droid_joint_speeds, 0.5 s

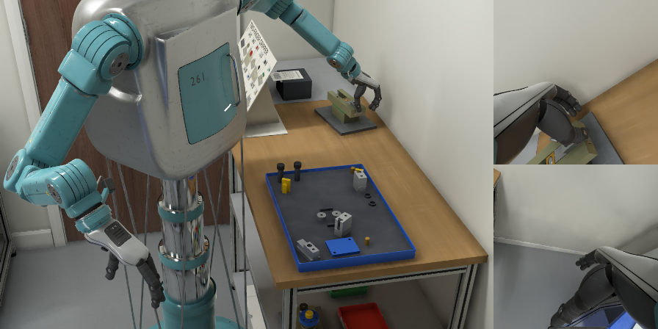R joints -22 29 46 124 53 -83 -15, 287 -482 1093, 0 0 -100, 100 0 0, 96, tips 15 -12 123, 21 106 124, 4 106 125. L joints -41 69 5 70 37 -22 69, 222 721 937, 0 0 -100, -57 -82 0, 34, tips 15 -22 124, 24 -71 125, 6 -72 126. Torso joints 514. Base. Camera 949 -1106 1888, -47 71 -52, 84 55 -1

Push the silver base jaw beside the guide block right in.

[0.00, 0.00, 0.00, 0.00, 0.00, 0.00, 0.00, 0.00, 0.000, 0.000, 0.000, 0.000, 0.000, 0.000, 0.000, 0.000, 0.000, -0.17, 0.00, 0.19, 0.20, -0.10, -0.11, 0.07, 0.86, 0.006, -0.029, -0.006, -0.002, 0.015, -0.003, 0.000, 0.017, -0.005, 0.000, 0.000, 0.000, 0.000]
